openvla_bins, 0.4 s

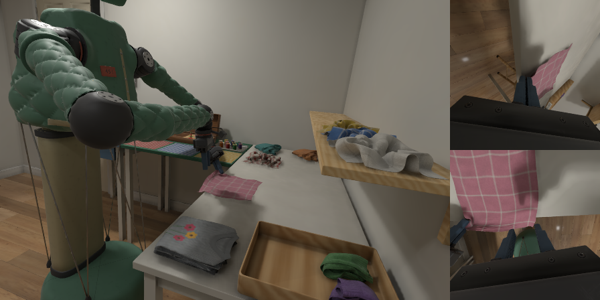R -78 63 1008, 6 97 23, -15 24 -96, 40. L -23 112 1213, 41 85 -33, 64 -52 -56, 2. Base. Camera 1213, 8 -96 -25

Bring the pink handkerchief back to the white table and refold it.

126 130 128 120 114 126 96 128 128 128 128 128 128 16 128 128 128
